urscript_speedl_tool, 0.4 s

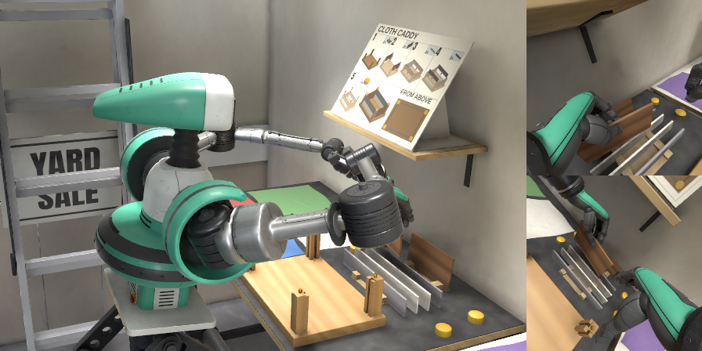R 295 617 1377, 0 100 0, 76 0 65, 96, tips 15 -12 123, 21 106 124, 4 106 125, -13 107 122, -28 104 102. L 341 656 1560, 21 88 -42, -98 16 -14, 0, tips 17 -40 124, 22 -56 126, 4 -53 125, -13 -51 121, -26 -50 109. Base. Camera 1660, 1 34 94, 100 -2 0

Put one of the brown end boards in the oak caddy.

speedl(in_tool([0.000, 0.000, 0.000, 0.00, 0.00, 0.00]), a=5) # right
rq_move(0) # right
set_thumb([0.000, 0.000, 0.000]) # right
set_index([0.000, 0.000, 0.000]) # right
set_middle([0.000, 0.000, 0.000]) # right
set_ring([0.000, 0.000, 0.000]) # right
set_little([0.000, 0.000, 0.000]) # right
speedl(in_tool([0.006, 0.101, -0.109, -0.27, 0.07, 0.35]), a=5) # left
rq_move(255) # left
set_thumb([-0.003, 0.000, 0.000]) # left
set_index([0.000, 0.000, 0.000]) # left
set_middle([0.000, 0.000, 0.000]) # left
set_ring([0.000, 0.000, 0.000]) # left
set_little([0.000, 0.000, 0.000]) # left
set_base([0.000, 0.000, 0.000])
